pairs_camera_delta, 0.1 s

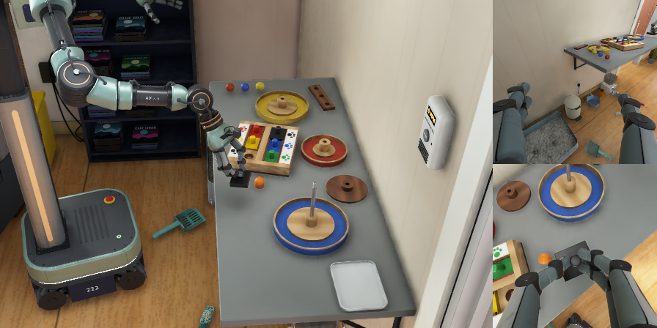R -21 17 1720, 45 82 36, -53 57 -63, 9, tips 0 -14 145, 12 12 147, -12 11 147. L -317 -613 2467, 81 57 -16, -53 59 -61, 126, tips 0 75 145, 12 -74 147, -12 -74 147. Base. Camera 1213, 0 -78 -63

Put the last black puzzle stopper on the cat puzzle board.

R: position x=+7 y=-39 z=+38 rotation rx=+1.3 ry=+1.0 rz=-0.5 grip=-9 thumb thumb_x=+0 thumb_y=+11 thumb_z=-4 index index_x=+0 index_y=-8 index_z=-3 middle middle_x=+0 middle_y=-8 middle_z=-3 | L: position x=+0 y=+0 z=+0 rotation rx=+0.0 ry=+0.1 rz=-0.1 | base forward=+0 left=+0 turn_left=+0.0
